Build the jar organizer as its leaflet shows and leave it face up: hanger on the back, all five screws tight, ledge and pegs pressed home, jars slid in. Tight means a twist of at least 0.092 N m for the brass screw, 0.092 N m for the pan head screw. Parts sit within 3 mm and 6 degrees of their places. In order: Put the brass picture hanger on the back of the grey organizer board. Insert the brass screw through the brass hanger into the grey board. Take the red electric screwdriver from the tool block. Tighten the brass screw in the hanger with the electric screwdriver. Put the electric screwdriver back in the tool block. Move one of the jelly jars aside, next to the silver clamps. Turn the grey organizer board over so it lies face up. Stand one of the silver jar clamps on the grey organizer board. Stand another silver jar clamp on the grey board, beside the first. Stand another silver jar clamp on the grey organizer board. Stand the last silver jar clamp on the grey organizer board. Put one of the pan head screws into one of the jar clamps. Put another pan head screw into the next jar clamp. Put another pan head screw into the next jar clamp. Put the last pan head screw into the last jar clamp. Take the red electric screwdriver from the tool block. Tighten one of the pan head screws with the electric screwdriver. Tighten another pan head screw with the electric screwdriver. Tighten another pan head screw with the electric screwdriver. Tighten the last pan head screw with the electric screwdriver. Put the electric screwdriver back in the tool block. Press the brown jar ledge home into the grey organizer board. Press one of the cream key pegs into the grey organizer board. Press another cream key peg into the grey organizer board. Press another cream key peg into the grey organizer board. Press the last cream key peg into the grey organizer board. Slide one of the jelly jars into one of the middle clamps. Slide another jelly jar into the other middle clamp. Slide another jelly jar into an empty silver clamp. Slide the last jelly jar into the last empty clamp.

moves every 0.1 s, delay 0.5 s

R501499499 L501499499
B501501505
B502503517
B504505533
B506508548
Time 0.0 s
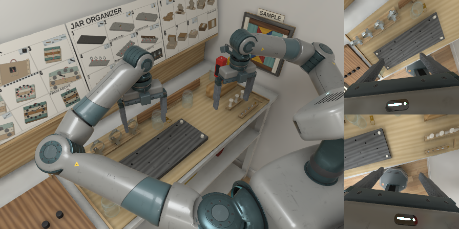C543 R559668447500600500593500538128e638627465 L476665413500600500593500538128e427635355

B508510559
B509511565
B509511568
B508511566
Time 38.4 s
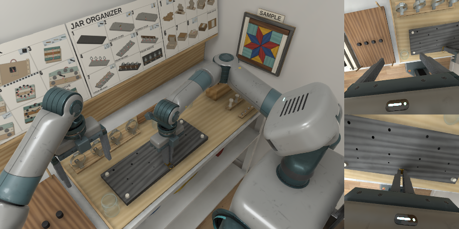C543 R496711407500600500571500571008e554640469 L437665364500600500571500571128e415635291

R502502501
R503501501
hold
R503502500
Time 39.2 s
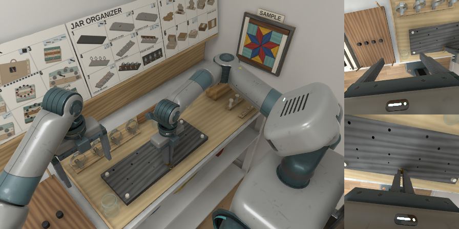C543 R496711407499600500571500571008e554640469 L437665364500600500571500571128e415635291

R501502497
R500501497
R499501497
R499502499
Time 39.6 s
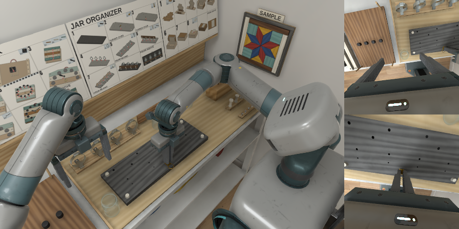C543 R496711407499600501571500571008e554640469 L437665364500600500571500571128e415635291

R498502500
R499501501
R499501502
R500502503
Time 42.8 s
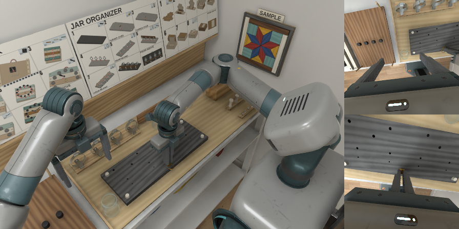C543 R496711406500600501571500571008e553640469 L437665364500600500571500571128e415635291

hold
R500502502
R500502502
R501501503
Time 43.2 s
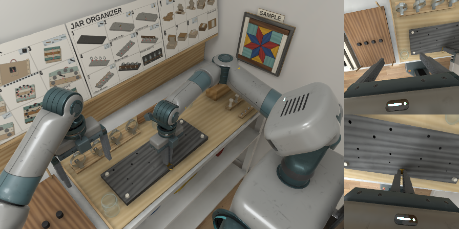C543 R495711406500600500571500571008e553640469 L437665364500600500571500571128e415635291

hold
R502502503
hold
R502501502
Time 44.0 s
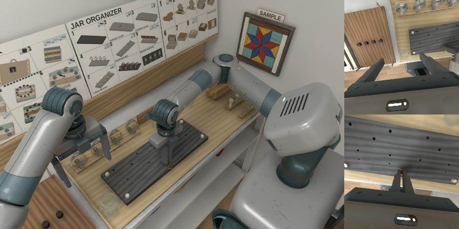C543 R495711408500600500571500571008e553640469 L437665364500600500571500571128e415635291

R504501501
R504501501
R504502501
R504502500
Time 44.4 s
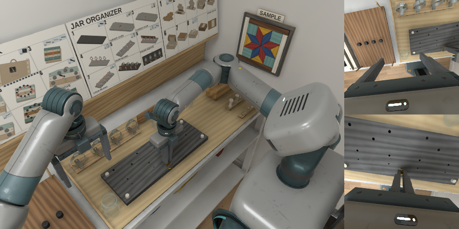C543 R495711408499600500571501571008e554640469 L437665364500600500571500571128e415635291

R504502499
R504501499
R504501498
R504502498
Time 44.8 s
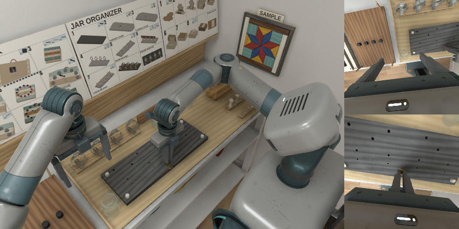C543 R495711408499600500571500571008e554640470 L437665364500600500571500571128e415635291

R504502498
R504502498
R503501497
R503502497
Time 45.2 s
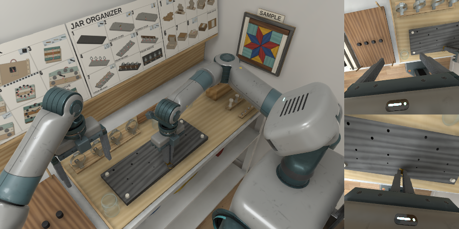C543 R496711408499600501571500571008e555640470 L437665364500600500571500571128e415635291

R503502497
R503501497
R502501496
hold
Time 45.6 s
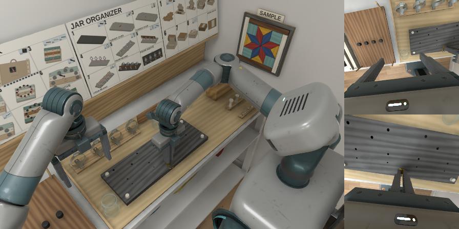C543 R496711408499600501571500571008e555640470 L437665364500600500571500571128e415635291

R501502497
R501502497
R500502497
R499501497
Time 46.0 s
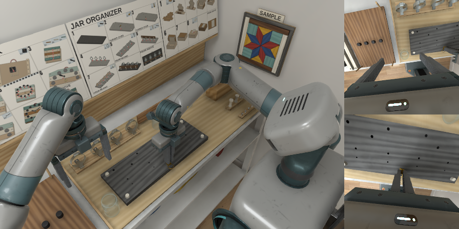C543 R497711407499600501571500571008e554640470 L437665364500600500571500571128e415635291

R499501497
R499502497
hold
R499501499
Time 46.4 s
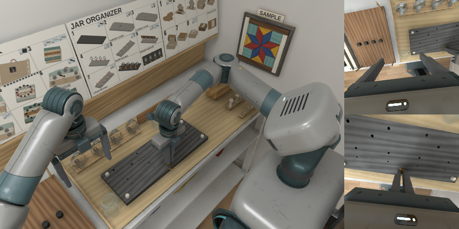C543 R497711407500600501571500571008e554640469 L437665364500600500571500571128e415635291

hold
R499502499
hold
hold
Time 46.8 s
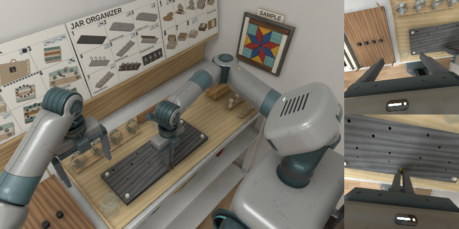C543 R496711406500600501571500571008e553640469 L437665364500600500571500571128e415635291

R501499500500500500500
R501497501
R502495502499500501500
R503493502499501501500
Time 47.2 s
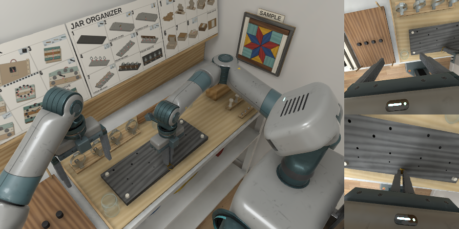C543 R496711406500600501571500571008e553640469 L437665364500600500571500571128e415635291

R504492502
R503494501
hold
hold
hold
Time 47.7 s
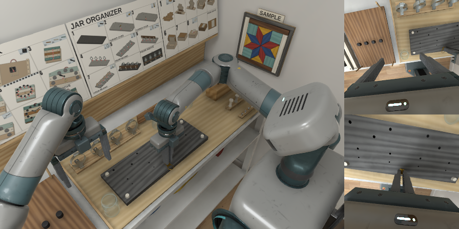C543 R496710407500600500571500571008e553640469 L436665364500600500571500571128e415635291

R502500500
R502502500
R502505500
R502506500
R501506500
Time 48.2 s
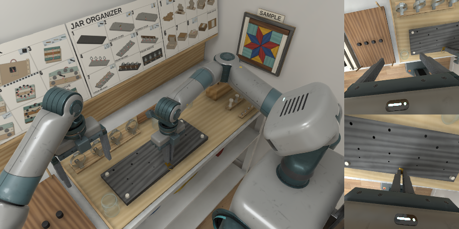C543 R496709407500600500571500570008e554639469 L437665364500600500571500571128e415635291

R501506500
R501499500
hold
hold
hold
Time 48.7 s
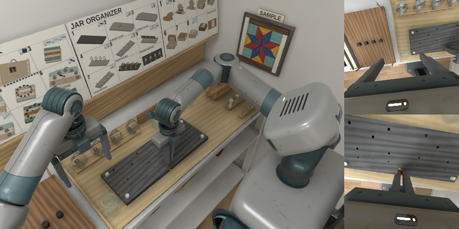C543 R497710407500600500571500570008e554640470 L437665364500600500571500571128e415635291

hold
hold
hold
R501500500
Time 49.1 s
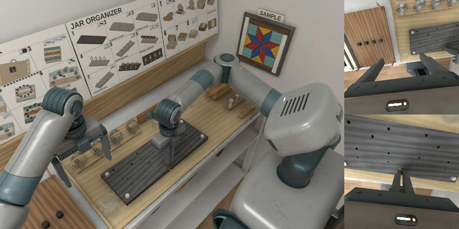C543 R497710407500600500571500570008e554640470 L437665364500600500571500571128e415635291

R501501500
R502502500
R502503500
hold
R502502500
R501502500
hold
R502501501
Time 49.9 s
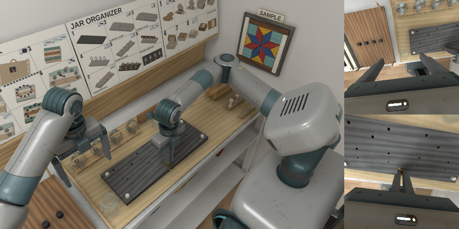C543 R497710407499600500571501570008e554641470 L437665364500600500571500571128e415635291

R503501500
R503502499
R502502499
hold
R501501498499499499500
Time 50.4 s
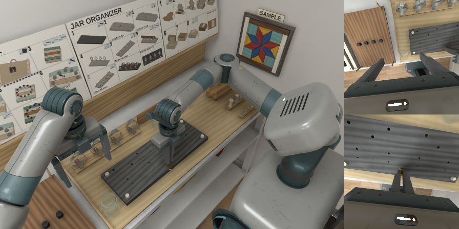C543 R497710407500600500571500570008e554641470 L437665364500600500571500571128e415635291

hold
R500502499
R500502500
R500502501
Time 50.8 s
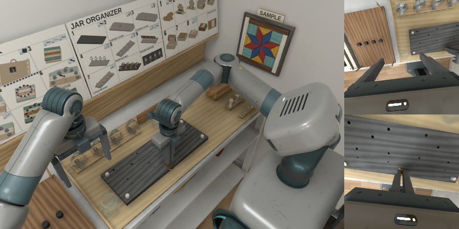C543 R497710407499600500571501570008e554641470 L437665364500600500571500571128e415635291

R501501501
R501501502
R501502502
R502502502
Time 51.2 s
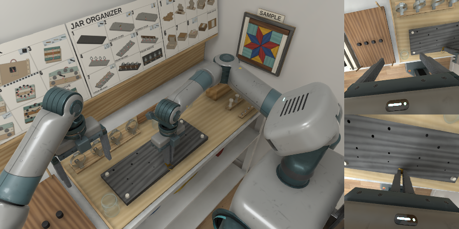C543 R497710407500600500571500571008e554641469 L437665364500600500571500571128e415635291

R503502502
R504501501
R504501500
R504502499
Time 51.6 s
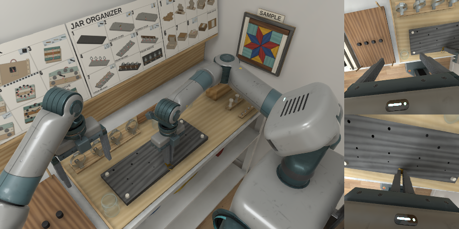C543 R496710407500600499571501571008e554641470 L437665364500600500571500571128e415635291

R503502498
R503502497
R502501497
R501501496
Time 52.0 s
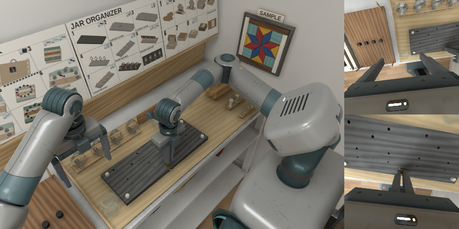C543 R497710407500600499571501571008e555641470 L437665364500600500571500571128e415635291

R500502497
R499502498
R499501499
R498501499
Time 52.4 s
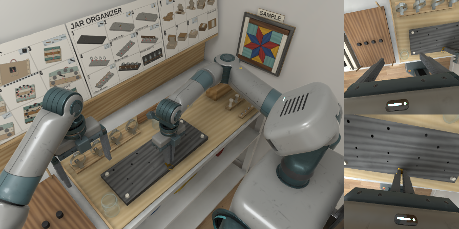C543 R497710407500600500571501571008e555641470 L437665364500600500571500571128e415635291

R498502500
R498502501
hold
R500501502
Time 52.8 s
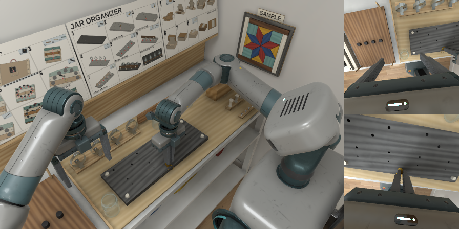C543 R497710407500600500571500571008e554641469 L437665364500600500571500571128e415635291

R500501503
R500501504
R501502503
R502502502
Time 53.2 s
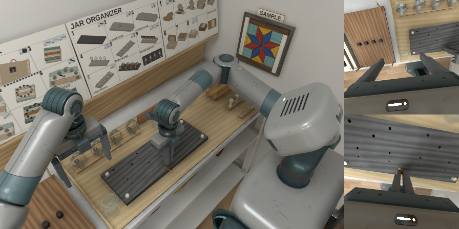C543 R496710406500600499571500571008e554641469 L437665364500600500571500571128e415635291

R503502502
R504501502
R504502502
R504502502
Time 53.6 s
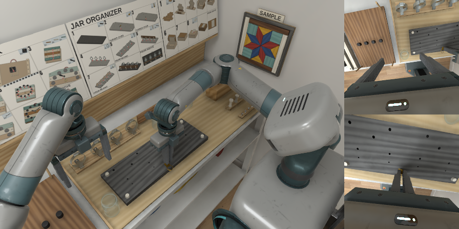C543 R496710407500600499571501571008e554641469 L437665364500600500571500571128e415635291

R504502501
R505501501
R504502500
R504502499
